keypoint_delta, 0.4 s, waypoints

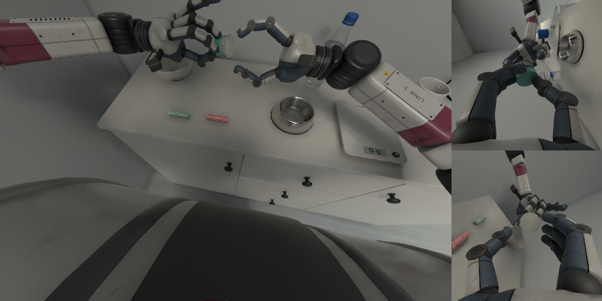R 39 198 350, -98 -3 17, 10 -90 41, 51, tips 0 -35 145, 23 33 146, 0 34 146, -23 33 147. L -25 195 373, 98 1 -20, 3 98 20, 24, tips 0 18 143, 23 -9 143, 0 -24 145, -23 -77 145. Camera 405, 0 89 46, 100 0 0

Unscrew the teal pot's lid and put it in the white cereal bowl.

R500500500500496502499504498t500500500i500500500m500500500r500500500 L467491504480550497494584490t500476488i500513494m500521494r500500500
